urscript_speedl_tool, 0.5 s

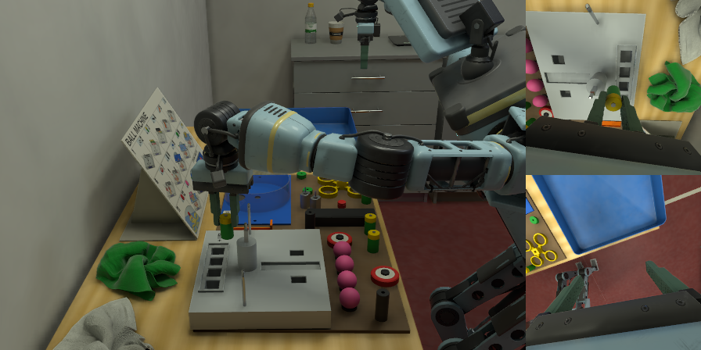R 308 434 1762, 0 100 0, 16 0 99, 110. L -91 561 988, 1 100 1, -97 1 22, 26. Base. Camera 728, -1 42 91, 100 3 0

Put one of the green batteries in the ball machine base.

speedl(in_tool([0.000, 0.000, 0.000, 0.00, 0.00, 0.00]), a=5) # right
rq_move(0) # right
speedl(in_tool([0.120, 0.030, 0.117, -0.01, 0.01, 0.02]), a=5) # left
rq_move(209) # left
set_base([0.000, 0.000, 0.000])
